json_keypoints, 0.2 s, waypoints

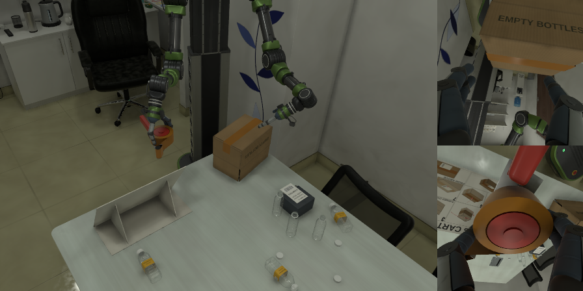R 622 -400 1096, 14 14 -98, -73 68 -1, 99, tips 0 -55 145, 12 61 146, -12 60 147. L 557 152 1059, -61 -37 -71, 58 -81 -7, 119, tips 0 68 146, 12 -68 147, -12 -67 147. Base. Camera 2005 -515 2131, -75 21 -62, 25 97 2
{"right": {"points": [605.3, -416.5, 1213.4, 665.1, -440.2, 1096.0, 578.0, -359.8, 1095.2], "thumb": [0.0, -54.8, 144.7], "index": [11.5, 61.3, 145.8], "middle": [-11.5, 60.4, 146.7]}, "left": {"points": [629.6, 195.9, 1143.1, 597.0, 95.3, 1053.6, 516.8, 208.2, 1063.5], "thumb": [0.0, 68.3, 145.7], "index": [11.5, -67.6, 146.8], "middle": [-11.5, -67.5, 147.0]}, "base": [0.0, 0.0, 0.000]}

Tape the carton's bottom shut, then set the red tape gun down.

{"right": {"points": [606.0, -415.1, 1214.7, 659.1, -433.5, 1096.5, 582.9, -362.6, 1097.1], "thumb": [0.0, -18.3, 141.0], "index": [11.5, 30.0, 146.8], "middle": [-11.5, 26.5, 146.7]}, "left": {"points": [629.1, 196.0, 1143.9, 595.9, 96.3, 1053.7, 517.3, 209.8, 1063.3], "thumb": [0.0, 68.1, 145.4], "index": [11.5, -67.5, 146.9], "middle": [-11.5, -67.4, 147.1]}, "base": [0.0, -3.6, 0.012]}
